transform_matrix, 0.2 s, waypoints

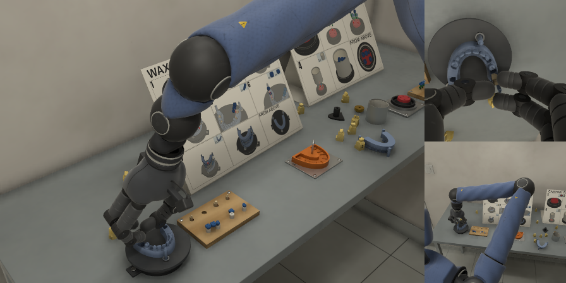R 573 197 72, 20 24 -95, -22 96 20, 0, tips 0 -12 159, 15 11 161, -15 8 159. Base. Camera -38 364 658, 75 -39 -54, -47 -88 -1
matrix: -0.955 -0.218 0.199 0.573 -0.168 0.956 0.243 0.197 -0.243 0.198 -0.949 0.072; gripper: 0.000; thumb: 0.000 -0.012 0.159; index: 0.015 0.011 0.161; middle: -0.015 0.008 0.159
base: 0.000 0.000 0.000

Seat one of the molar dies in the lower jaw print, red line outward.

matrix: -0.949 -0.224 0.223 0.573 -0.181 0.963 0.198 0.197 -0.259 0.147 -0.955 0.070; thumb: 0.000 -0.011 0.159; index: 0.015 0.009 0.160
